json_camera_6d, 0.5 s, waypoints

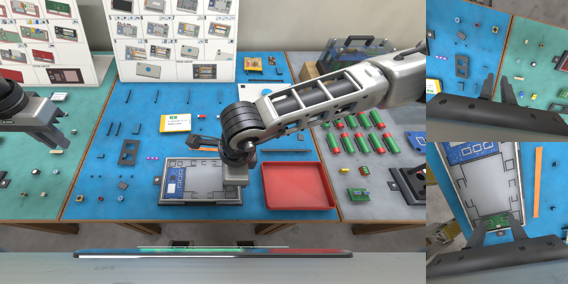R 41 85 471, -2 53 85, 0 -85 53, 47. L -352 1 425, -1 53 85, -100 -2 0, 17. Base. Head 0 58. Camera 473, 0 -53 -85
{"right": {"position": [0.041, 0.085, 0.471], "rotation": [-1.000, -0.012, -0.018, 0.001, -0.848, 0.531], "gripper": 0.047}, "left": {"position": [-0.352, 0.001, 0.425], "rotation": [-0.014, 0.846, -0.533, -1.000, -0.016, 0.002], "gripper": 0.017}, "base": [0.000, 0.000, 0.000], "head": [0.000, 1.013]}

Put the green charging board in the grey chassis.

{"right": {"position": [0.039, 0.087, 0.471], "rotation": [-1.000, -0.002, -0.001, 0.001, -0.848, 0.530], "gripper": 0.062}, "left": {"position": [-0.352, 0.001, 0.425], "rotation": [-0.014, 0.846, -0.533, -1.000, -0.016, 0.002], "gripper": 0.017}, "base": [0.000, 0.000, 0.000], "head": [0.000, 1.011]}
